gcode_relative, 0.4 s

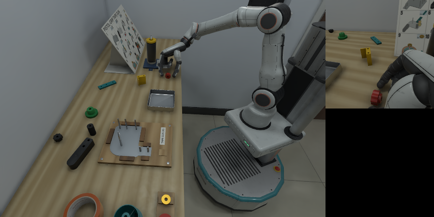R 459 -362 875, 29 54 -79, 90 -44 3, 28, tips 21 32 176, 22 102 179, 9 61 102, -14 58 89, -31 57 80. Base. Camera 815 475 1481, -26 -66 -70, -94 35 2

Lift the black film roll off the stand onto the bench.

G91 G1 X-9.9 Y-7.8 Z42.1 A0.1 B0.0 C-4.4 S31.7
M100 (thumb) -0.2 -2.9 0.0
M100 (index) -0.9 2.3 -0.9
M100 (middle) 0.8 0.2 0.7
M100 (ring) 0.1 -0.8 3.7
M100 (little) 1.0 -0.3 1.9
